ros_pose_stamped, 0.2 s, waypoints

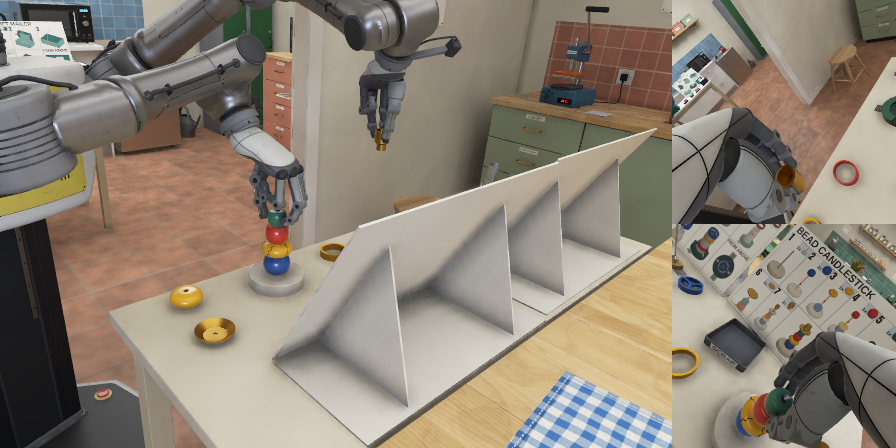R 576 154 134, 0 0 -100, 100 0 0, 33, tips 14 24 134, 25 73 136, 7 72 135, -11 43 71. L 653 375 249, 1 0 -100, 72 -69 0, 20, tips 15 -28 134, 26 -65 136, 6 -65 135, -11 -47 60. Base. Camera 1055 -493 473, -45 80 -40, 86 51 5
right_pose: {position: {x: 0.5762, y: 0.1543, z: 0.1341}, orientation: {x: 0.705, y: 0.709, z: -0.001, w: 0.001}}
right_gripper: {position: 0.0326}
right_thumb: {thumb_x: 0.0141, thumb_y: 0.0236, thumb_z: 0.1340}
right_index: {index_x: 0.0252, index_y: 0.0732, index_z: 0.1358}
right_middle: {middle_x: 0.0070, middle_y: 0.0716, middle_z: 0.1353}
right_ring: {ring_x: -0.0109, ring_y: 0.0432, ring_z: 0.0713}
left_pose: {position: {x: 0.6528, y: 0.3753, z: 0.2493}, orientation: {x: -0.919, y: -0.394, z: -0.003, w: 0.001}}
left_gripper: {position: 0.0200}
left_thumb: {thumb_x: 0.0150, thumb_y: -0.0285, thumb_z: 0.1338}
left_index: {index_x: 0.0263, index_y: -0.0646, index_z: 0.1357}
left_middle: {middle_x: 0.0064, middle_y: -0.0648, middle_z: 0.1349}
left_ring: {ring_x: -0.0107, ring_y: -0.0468, ring_z: 0.0602}
base: {forward: 0.0000, left: 0.0000, turn_left: 0.000}

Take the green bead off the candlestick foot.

right_pose: {position: {x: 0.5762, y: 0.1543, z: 0.1342}, orientation: {x: 0.705, y: 0.709, z: -0.001, w: 0.002}}
right_gripper: {position: 0.0242}
right_thumb: {thumb_x: 0.0151, thumb_y: 0.0276, thumb_z: 0.1340}
right_index: {index_x: 0.0252, index_y: 0.0672, index_z: 0.1358}
right_middle: {middle_x: 0.0070, middle_y: 0.0666, middle_z: 0.1353}
right_ring: {ring_x: -0.0109, ring_y: 0.0439, ring_z: 0.0705}
left_pose: {position: {x: 0.6527, y: 0.3754, z: 0.2496}, orientation: {x: -0.919, y: -0.394, z: -0.003, w: 0.001}}
left_gripper: {position: 0.0051}
left_thumb: {thumb_x: 0.0100, thumb_y: -0.0425, thumb_z: 0.1305}
left_index: {index_x: 0.0241, index_y: -0.0566, index_z: 0.1329}
left_middle: {middle_x: 0.0071, middle_y: -0.0606, middle_z: 0.1337}
left_ring: {ring_x: -0.0107, ring_y: -0.0461, ring_z: 0.0606}
base: {forward: 0.0001, left: -0.0001, turn_left: 0.000}
